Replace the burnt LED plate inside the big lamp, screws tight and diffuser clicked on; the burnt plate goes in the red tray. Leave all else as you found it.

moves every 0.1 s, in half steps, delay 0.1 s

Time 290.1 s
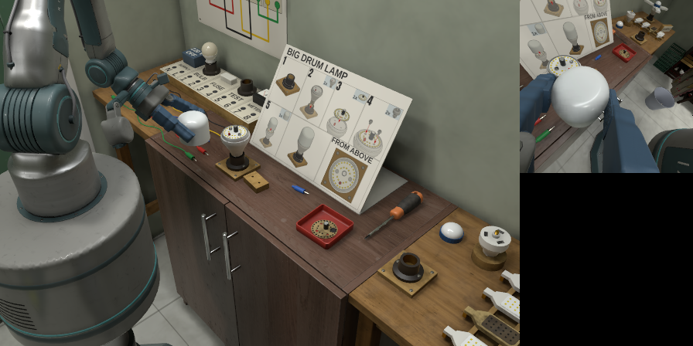C538 R455673512573564475467500405074e405539510

R594488541
R578502540
R556514531
R531522518
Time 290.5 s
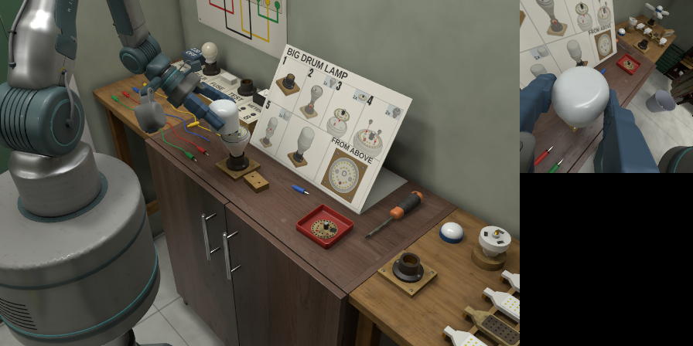C538 R474670519572564473465499406074e417539508

R514524509
R504520502500500500505
R500512500
R498506498502500500490
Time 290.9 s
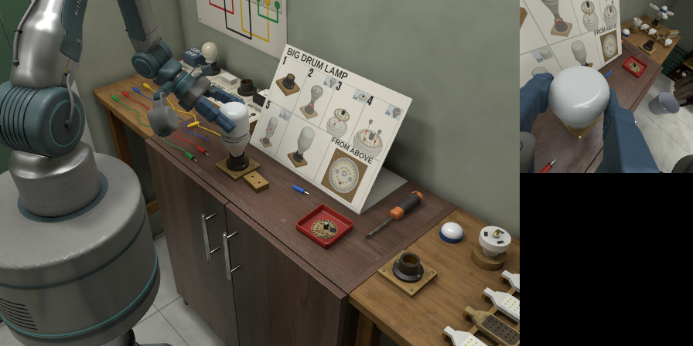C538 R478675521572564473465500406077e421544512

R498500498502500500490
R498498498500500500490
hold
hold
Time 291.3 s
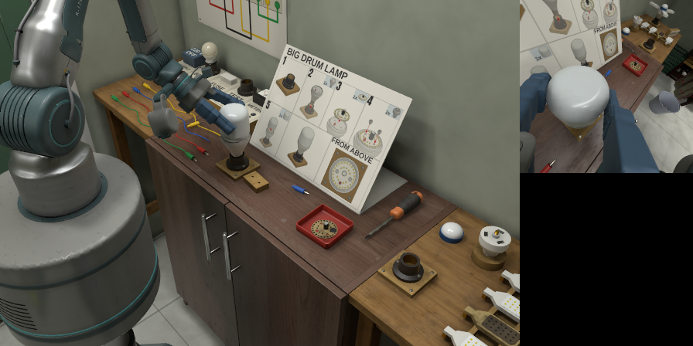C538 R478676521572564473465500406079e421544513

R500498498
hold
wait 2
R500502498
R500506498
